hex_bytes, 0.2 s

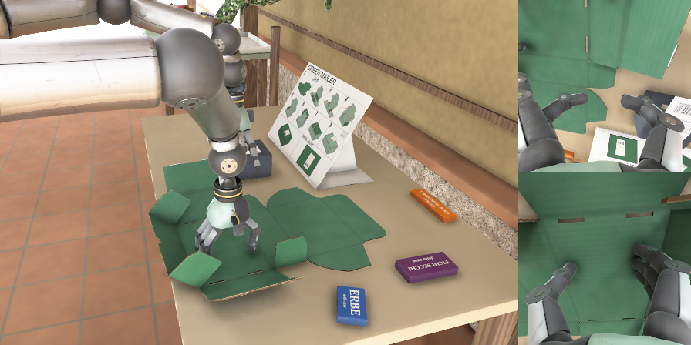R -59 612 774, 0 100 -1, -93 -1 -38, 85, tips 0 -53 145, 23 50 146, 0 50 146, -23 57 146. L -57 508 1028, 4 99 -15, -37 15 92, 43, tips 0 31 129, 23 -102 129, 0 -30 130, -23 -102 129. Base. Camera 631, 1 47 88, 100 -1 0

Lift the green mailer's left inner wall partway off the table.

80480180080080080070B8007EF80080080080080080080080080E7FB7288259B47CE802800A6C800800800800800800800800800800800800800800800
